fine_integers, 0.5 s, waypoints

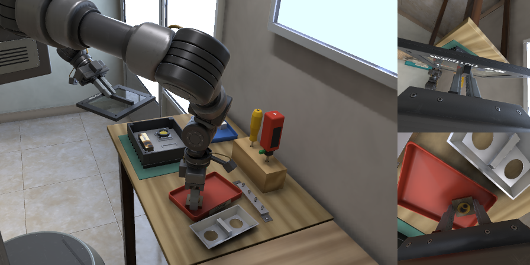R 324 -514 15, 0 0 -100, -77 -64 1, 43. L 390 -9 122, 21 -79 -58, 96 27 -1, 11. Base. Camera -219 -1026 658, 63 59 -50, 71 -70 6
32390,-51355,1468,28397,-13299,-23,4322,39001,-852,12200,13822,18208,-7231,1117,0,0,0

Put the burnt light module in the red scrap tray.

32347,-51349,1446,28401,-13306,-6,5820,38989,-818,12273,13789,18167,-7262,0,20,0,-1
